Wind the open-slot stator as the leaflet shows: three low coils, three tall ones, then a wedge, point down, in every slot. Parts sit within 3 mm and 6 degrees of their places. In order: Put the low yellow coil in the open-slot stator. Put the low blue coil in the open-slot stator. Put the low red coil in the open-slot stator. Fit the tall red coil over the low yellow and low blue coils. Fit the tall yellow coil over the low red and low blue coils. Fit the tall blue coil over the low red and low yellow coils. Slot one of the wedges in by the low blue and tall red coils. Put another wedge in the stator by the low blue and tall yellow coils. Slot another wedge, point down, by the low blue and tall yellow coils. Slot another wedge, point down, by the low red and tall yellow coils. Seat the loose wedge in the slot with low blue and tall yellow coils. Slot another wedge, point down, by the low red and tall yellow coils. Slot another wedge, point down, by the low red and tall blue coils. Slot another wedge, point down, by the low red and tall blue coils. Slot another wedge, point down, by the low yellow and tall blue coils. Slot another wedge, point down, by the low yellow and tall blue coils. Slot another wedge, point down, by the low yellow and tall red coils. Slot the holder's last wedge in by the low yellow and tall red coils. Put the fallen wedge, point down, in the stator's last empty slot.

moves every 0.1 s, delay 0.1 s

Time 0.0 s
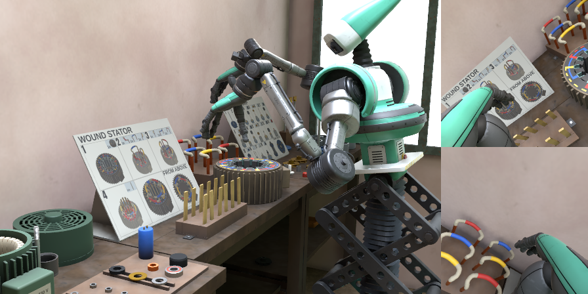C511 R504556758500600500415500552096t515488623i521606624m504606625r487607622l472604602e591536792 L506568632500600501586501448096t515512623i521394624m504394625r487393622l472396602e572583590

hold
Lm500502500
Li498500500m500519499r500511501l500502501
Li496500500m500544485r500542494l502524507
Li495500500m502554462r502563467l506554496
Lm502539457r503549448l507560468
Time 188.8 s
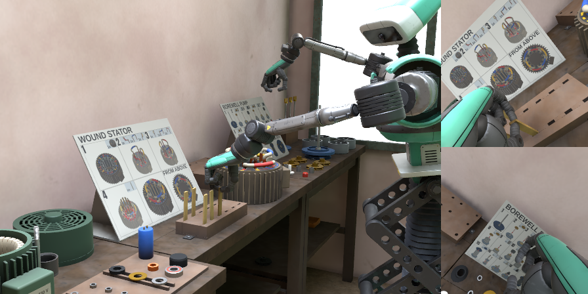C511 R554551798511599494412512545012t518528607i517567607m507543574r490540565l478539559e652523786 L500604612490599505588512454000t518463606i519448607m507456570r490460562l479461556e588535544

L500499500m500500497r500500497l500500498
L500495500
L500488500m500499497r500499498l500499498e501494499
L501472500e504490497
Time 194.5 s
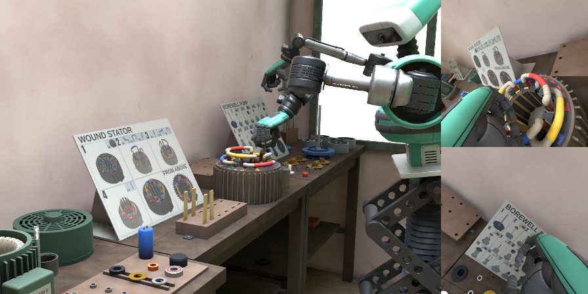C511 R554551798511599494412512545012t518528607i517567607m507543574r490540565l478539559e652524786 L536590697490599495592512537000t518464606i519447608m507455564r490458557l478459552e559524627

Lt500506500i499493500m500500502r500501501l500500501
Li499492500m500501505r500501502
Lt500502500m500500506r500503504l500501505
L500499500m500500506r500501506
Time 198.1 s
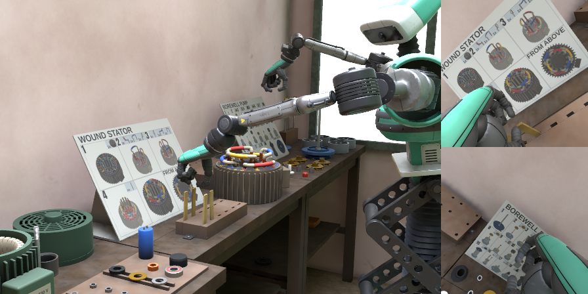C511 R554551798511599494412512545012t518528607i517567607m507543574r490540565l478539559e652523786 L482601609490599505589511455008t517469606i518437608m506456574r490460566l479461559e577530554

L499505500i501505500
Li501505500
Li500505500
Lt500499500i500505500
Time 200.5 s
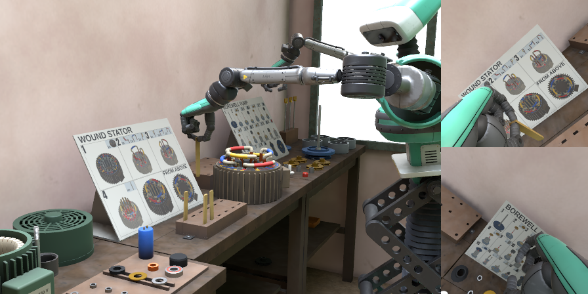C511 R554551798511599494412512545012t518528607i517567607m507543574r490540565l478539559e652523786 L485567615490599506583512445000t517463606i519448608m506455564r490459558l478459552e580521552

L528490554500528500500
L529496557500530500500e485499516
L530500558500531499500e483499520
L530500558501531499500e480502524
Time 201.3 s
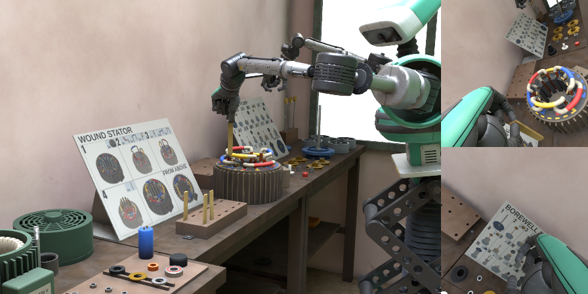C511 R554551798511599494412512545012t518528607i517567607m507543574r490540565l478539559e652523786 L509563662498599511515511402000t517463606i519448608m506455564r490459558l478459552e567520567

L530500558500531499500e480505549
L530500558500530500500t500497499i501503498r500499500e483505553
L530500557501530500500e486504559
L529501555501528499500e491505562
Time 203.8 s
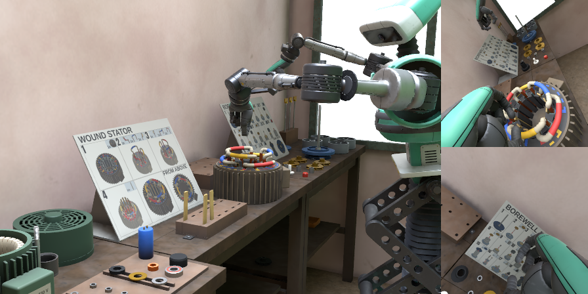C511 R554551797511599494412512545012t518528607i517567607m507543574r490540565l478539559e652523786 L520575672501599512493512401006t517469607i518438608m507457573r490460565l479460558e561526577

L478509439499470500500l500501501e528496456
L478508439499470500500
L479510439500470500500
L479509439500470500500
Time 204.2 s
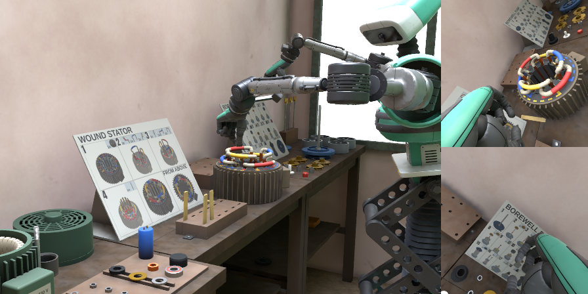C511 R554551798511599494412512545012t518528607i517567607m507543574r490540565l478539559e652523786 L511579647496599511535512407007t517469606i518437608m507457574r490460566l478461559e573525558

L478509440499470500500
L478509440499470500500e523500480
L479509441499470500500
L480510444499472501500
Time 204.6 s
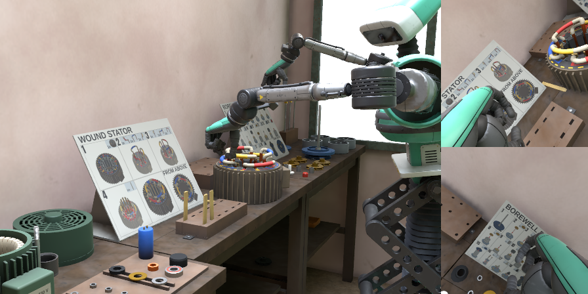C511 R554551798511599494412512545012t518528607i517567607m507543574r490540565l478539559e652523786 L502583622492599509571512431007t517469606i518437608m507457574r490460566l478461559e584526547

L483517454499477501500
L488525466499483500500
L493528481499490500500
L497527491
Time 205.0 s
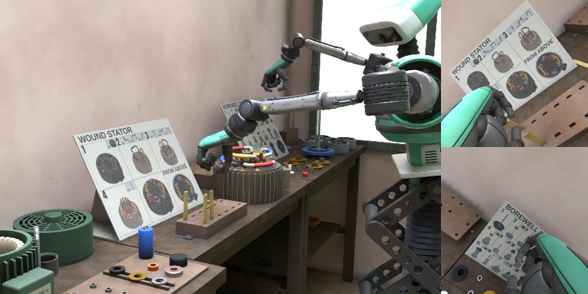C511 R554551798511599494412512545012t518528607i517567607m507543574r490540565l478539559e652523786 L496591604490599506588511455007t517469606i518437608m507457574r490460566l478461559e590529543

L499517498
hold
hold
L500499500
hold
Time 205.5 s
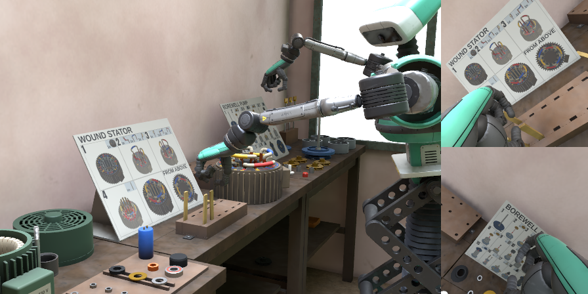C511 R554551798511599494412512545012t518528607i517567607m507543574r490540565l478539559e652523786 L495597603490599505589512456007t517469606i518437608m507457574r490460566l478461559e589530543

L500500500500499500500
hold
L500500500500500500500
hold
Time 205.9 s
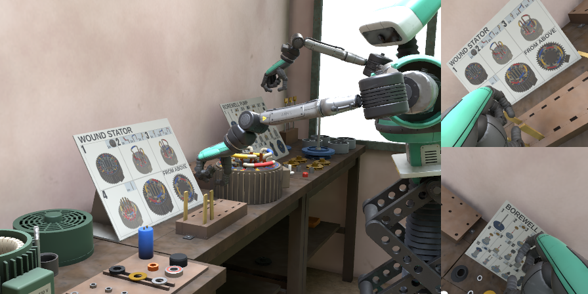C511 R554551798511599494412512545012t518528607i517567607m507543574r490540565l478539559e652523786 L495597603490599505589512457007t517469606i518437608m507457574r490460566l478461559e589530543

hold
L500505500500501500500
L499510500
L498516500500501500500e494500504
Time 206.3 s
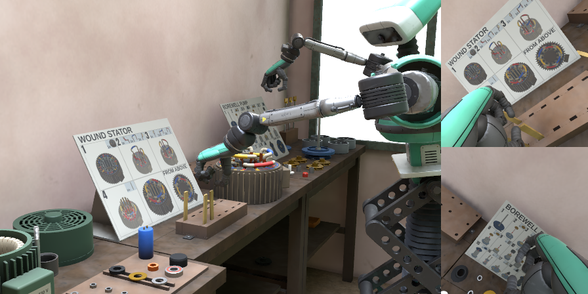C511 R554551798511599494412512545012t518528607i517567607m507543574r490540565l478539559e652523786 L495598603490599505589511456007t517469606i518437608m507457574r490460566l478461559e589531543

L498518501t500497500i500503500e493500505
L499513501t500495500i500505500
L500506500
Li501505500
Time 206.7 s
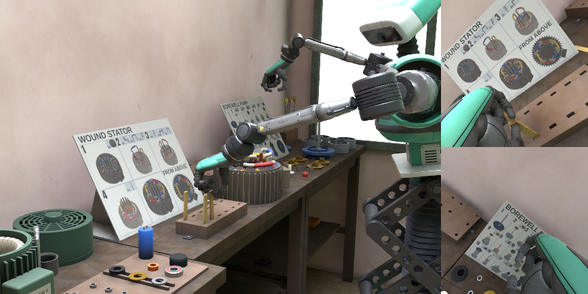C511 R554551798511599494412512545012t518528607i517567607m507543574r490540565l478539559e652523786 L494604603490599505589511455001t517465606i518441608m507457574r490460566l478461559e587531545

L500500500i501505500
Lt500499500i501505500
Lt500498500i500505500
Lt500497500
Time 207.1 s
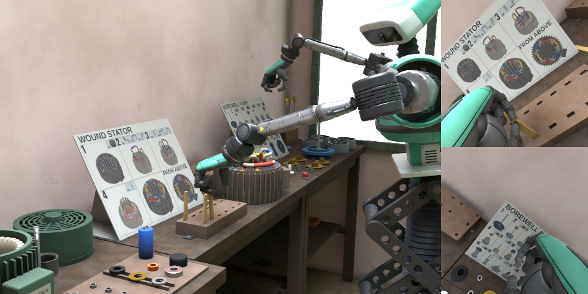C511 R554551798511599494412512545012t518528607i517567607m507543574r490540565l478539559e652523786 L494604603490599505589512455000t517463607i519446608m507457574r490460566l478461559e586531545

Lt500500499i500502499
Lt501498498i501503497m500500497r500500497l501499498
hold
Lt501495498i501504498m500500497r500500497l501500497
Lm500500497r500500497l500500498
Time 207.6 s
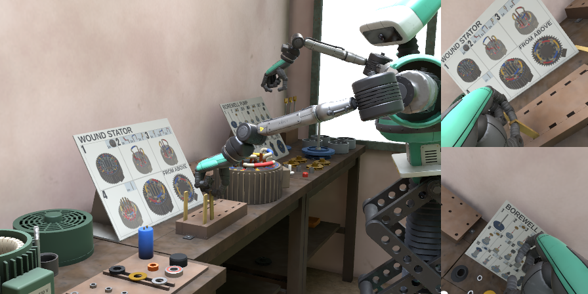C511 R554551798511599494412512545012t518528607i517567607m507543574r490540565l478539559e652523786 L494604603490599505589512455000t518463606i519448608m507457571r490460564l479460558e586531545

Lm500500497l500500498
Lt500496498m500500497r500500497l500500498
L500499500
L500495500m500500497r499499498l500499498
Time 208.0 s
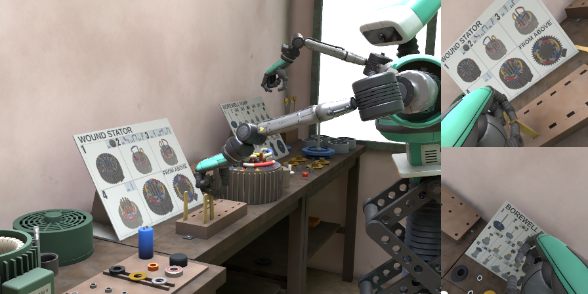C511 R554551798511599494412512545012t518528607i517567607m507543574r490540565l478539559e652523786 L494604603490599505589512455000t518463606i519448608m507457568r491460561l479460555e586531545

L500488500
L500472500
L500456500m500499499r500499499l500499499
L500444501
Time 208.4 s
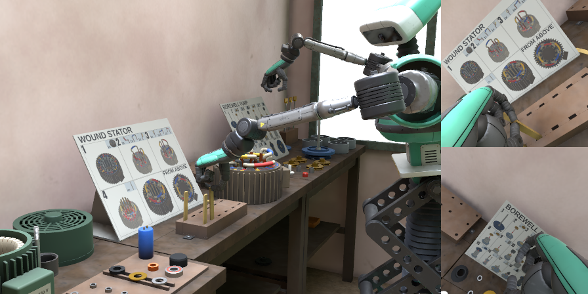C511 R554551798511599494412512545012t518528607i517567607m507543574r490540565l478539559e652523786 L494599603490599505589512455000t517463606i519448608m507457565r490459559l478459553e588530544

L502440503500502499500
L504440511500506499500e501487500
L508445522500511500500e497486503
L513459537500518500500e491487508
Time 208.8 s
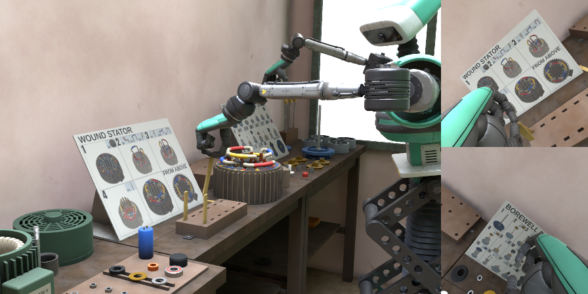C511 R554551798511599494412512545012t518528607i517567607m507543574r490540565l478539559e652523786 L495575605490599505587512452000t517463606i520448608m507456564r490459558l478458553e590526543

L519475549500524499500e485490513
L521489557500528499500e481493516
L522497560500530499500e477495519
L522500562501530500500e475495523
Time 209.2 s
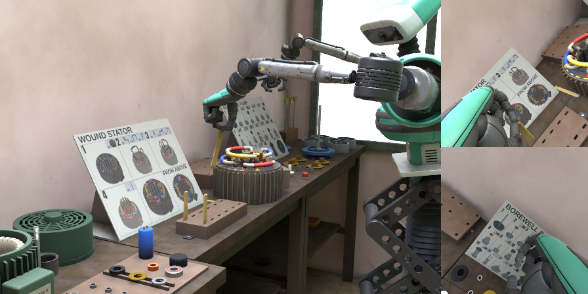C511 R554551798511599494412512545012t518528607i517567607m507543574r490540565l478539559e652523786 L502563624492599508568511428000t517463606i520448608m507456564r490459558l478458553e585522547

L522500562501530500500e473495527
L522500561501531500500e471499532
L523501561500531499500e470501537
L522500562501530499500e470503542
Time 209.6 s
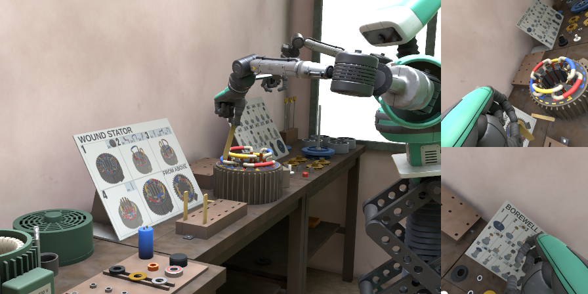C511 R554551798511599494412512545012t518528607i517567607m507543574r490540565l478539559e652524786 L511563649496599510531511406000t517463606i520448608m507456564r490459558l478458553e574520558

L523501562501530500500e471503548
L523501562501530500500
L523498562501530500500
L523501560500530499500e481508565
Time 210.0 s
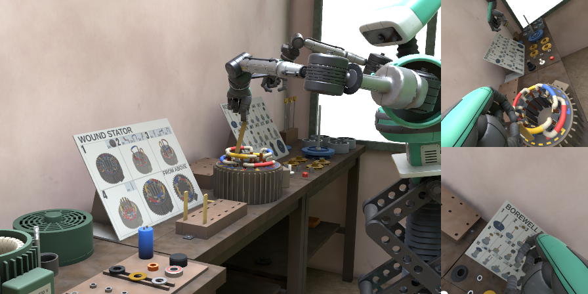C511 R554551798511599494412512545012t518528607i517567607m507543574r490540565l478539559e652523786 L520563674501599511489511401000t517463606i520448608m507456564r490459558l478458553e562521577

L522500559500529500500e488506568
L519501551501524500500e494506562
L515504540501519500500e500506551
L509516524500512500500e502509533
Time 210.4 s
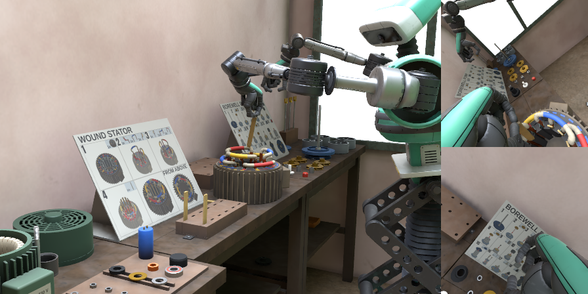C511 R554551798511599494412512545012t518528607i517567607m507543574r490540565l478539559e652523786 L529563698506599510451512414000t517463606i520448608m507456564r490459558l478458553e556524604

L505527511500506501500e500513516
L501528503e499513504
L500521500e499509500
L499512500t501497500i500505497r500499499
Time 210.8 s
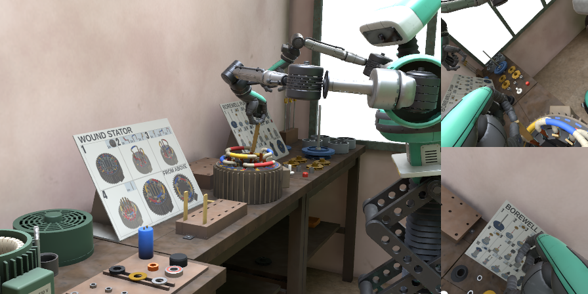C511 R554551798511599494412512545012t518528607i517567607m507543574r490540565l478539559e652523786 L532572705507599509441511420000t517462606i519448608m507456564r490459558l478458553e556529614

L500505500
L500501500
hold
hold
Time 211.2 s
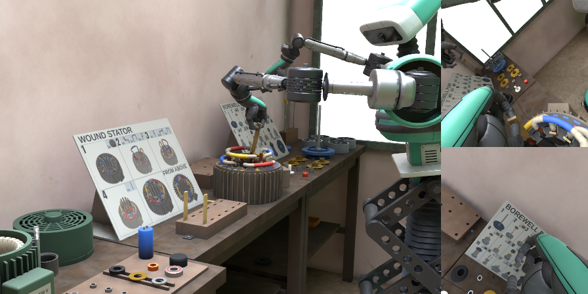C511 R554551798511599494412512545012t518528607i517567607m507543574r490540565l478539559e652523786 L532575705506599509441511420000t518463607i519448608m507456564r490458557l478458552e556530613

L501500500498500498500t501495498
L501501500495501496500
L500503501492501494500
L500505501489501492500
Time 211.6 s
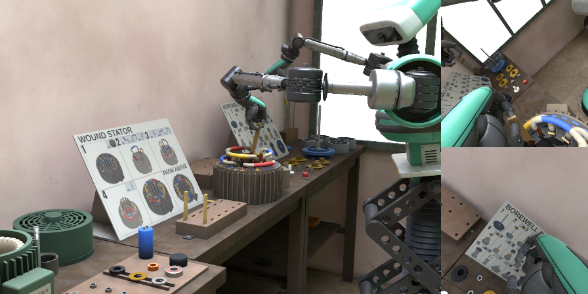C511 R554551798511599494412512545012t518528607i517567607m507543574r490540565l478539559e652523786 L532575705509599506441511420000t518463607i519448608m507456564r490458557l478458552e556530616

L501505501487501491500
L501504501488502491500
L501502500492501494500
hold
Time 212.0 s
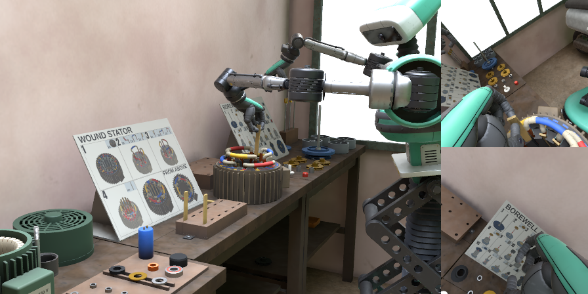C511 R554551798511599494412512545012t518528607i517567607m507543574r490540565l478539559e652523786 L532577704521597490440505420000t518463607i519448608m507456564r490458557l478458552e561531631

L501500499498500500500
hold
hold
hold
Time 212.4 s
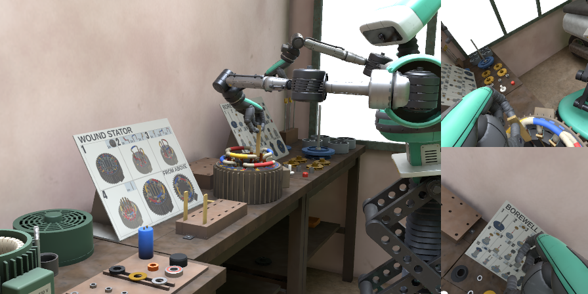C511 R554551797511599494412512545012t518528607i517567607m507543574r490540565l478539559e652523786 L533577704523596486440503420000t518463607i519448608m507456564r490458557l478458552e562532635

L500501501501501499500
L500502501
L502504502502501498500
L502505502502501498500
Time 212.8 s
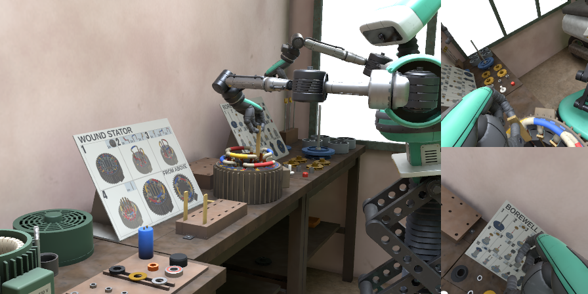C511 R554551798511599494412512545012t518528607i517567607m507543574r490540565l478539559e652523786 L533578705524596487440504420000t518463607i519448608m507456564r490458557l478458552e563532637

L502505503502501498500
L501503502
L500502501501500500500
hold
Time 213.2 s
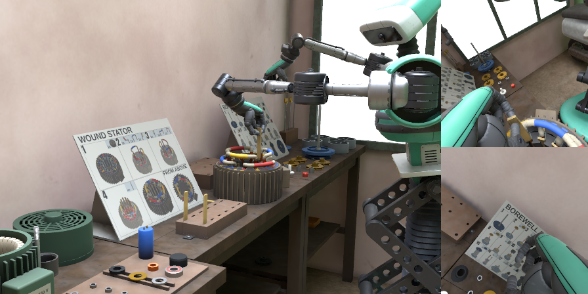C511 R554551798511599494412512545012t518528607i517567607m507543574r490540565l478539559e652523786 L533580706526596489439508421000t518463607i519448608m507456564r490458557l478458552e564534639

hold
hold
L501501500
L501503500
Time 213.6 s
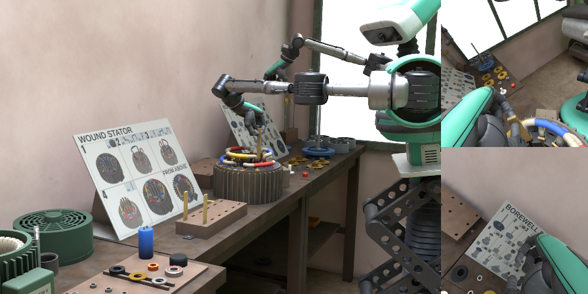C511 R554551798511599494412512545012t518528607i517567607m507543574r490540565l478539559e652523786 L533580706526596490439508421000t518463607i519448608m507456564r490458557l478458552e564534639

L500505500t500495497i501504498
L500506500
L500506500
L500506500
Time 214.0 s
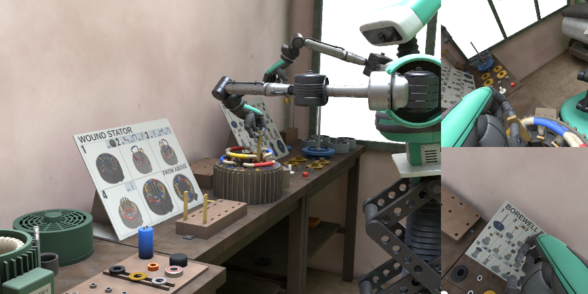C511 R554551798511599494412512545012t518528607i517567607m507543574r490540565l478539559e652523786 L533582706526596490439508421000t517463607i519448608m507456564r490458557l478458552e564535639

L500505500
L501504500
L501503500
hold
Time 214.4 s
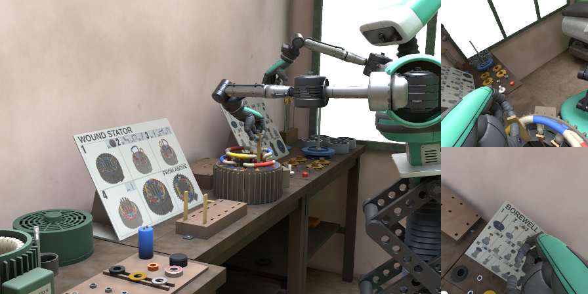C511 R554551798511599494412512545012t518528607i517567607m507543574r490540565l478539559e652523786 L533584706526596490439508421000t517463606i519448608m507456564r490458557l478458552e564536639

hold
hold
L500504500
L500509500
L500511500
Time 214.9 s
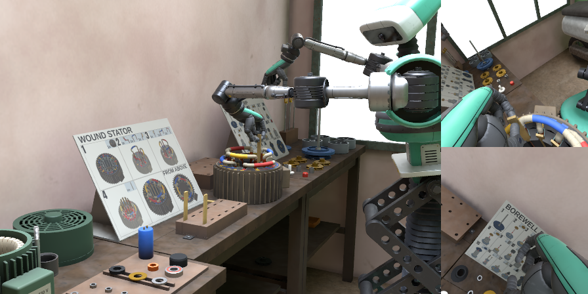C511 R554551798511599494412512545012t518528607i517567607m507543574r490540565l478539559e652523786 L533586706526596490439508421000t517463606i519448608m507456564r490458557l478458552e564537639

L500510500t500497498i500503498
L500506499t500499499i500501499
L500503499t500501500i500499500
Lt500501500
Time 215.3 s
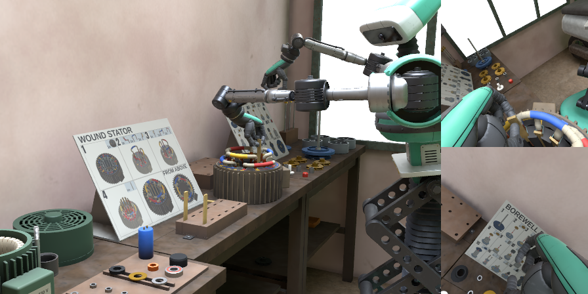C511 R554551798511599494412512545012t518528607i517567607m507543574r490540565l478539559e652523786 L533589706526596490439508421000t517463606i519448608m507456564r490458557l478458552e565539641

Lt500502500i500498500
Lt500503500i500497500
Lt500506501i499493500m500500502r500501501l500501501
Li499491500m500501505r500500502l501502503
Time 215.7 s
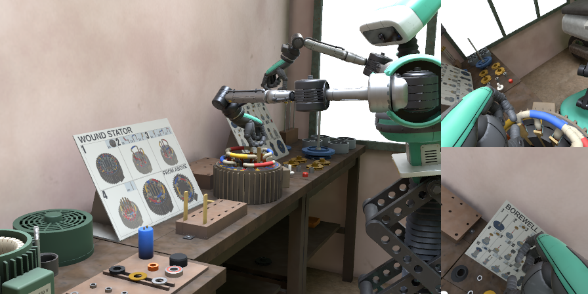C511 R554551798511599494412512545012t518528607i517567607m507543574r490540565l478539559e652523786 L533590706526596490439508421001t517466606i519445608m507456564r490458557l478458552e565539640

Lt500502500i499494500m500501507r500502506l500501502
L500499500m500500506l500500502
L498494497500499500500m500500504r500500504l500500502
L496488493500496500500m500500503r500500502
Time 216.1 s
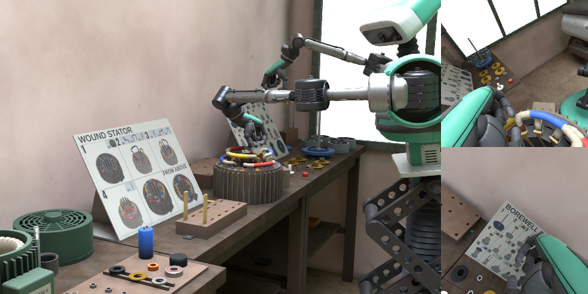C511 R554551798511599494412512545012t518528607i517567607m507543574r490540565l478539559e652523786 L533589706526596490439508421007t517469607i518437608m507456572r490460563l478460555e565539641

L489489480501491501500r500500502l500500502
L482493467502485502500r500500502
L475497453503478503500l500500502
L472498445503474503500r500500501
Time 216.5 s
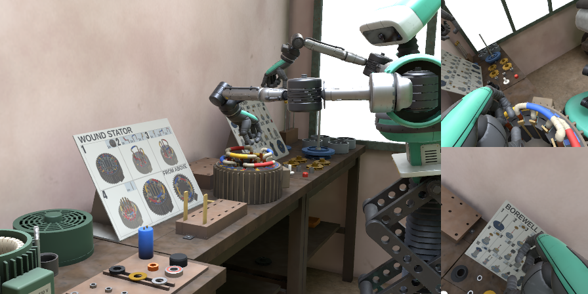C511 R554551798511599494412512545012t518528607i517567607m507543574r490540565l478539559e652523786 L528586697525597495452508413007t517469607i518437608m507457574r490460565l478460558e558537623

L470499441503472503500e500497418
L470499441502472504500l501501501e508494426
L470499441502472504500e514494434
L470500441501472504500e518495442
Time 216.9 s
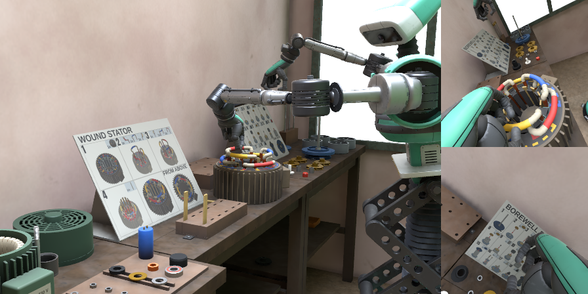C511 R554551798511599494412512545012t518528607i517567607m507543574r490540565l478539559e652523786 L516586673519598507489510401007t517469607i518437608m507457574r490460566l479461559e557536590

L470499441500472504500e521494449
L470500442500472504500e523495455
L470499442499472504500e523494461
L470500442499472504500e522494467
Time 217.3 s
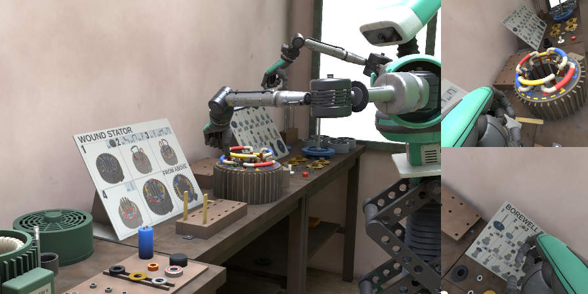C511 R554551798511599494412512545012t518528607i517567607m507543574r490540565l478539559e652523786 L503586649509599514529511405007t517469607i518437608m507457574r490460566l479461560e566534568

L470500442498472504500e521494472
L470499443498472504500e519493477
L471499444497472504500
L471500444496472504500
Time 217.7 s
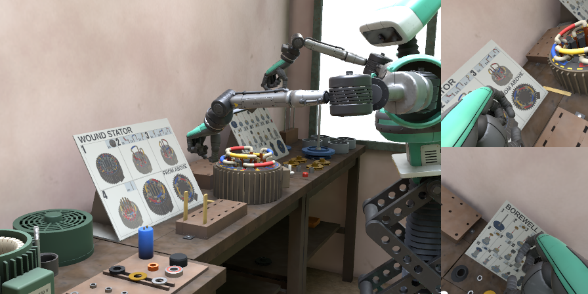C511 R554551798511599494412512545012t518528607i517567607m507543574r490540565l478539559e652523786 L490586625499599514563512423007t517469607i518437608m507457574r490460566l479461560e574531556

L472501447496473503500
L474504453496476503500
L481516465497482502500
L488527478498489501500e497501503
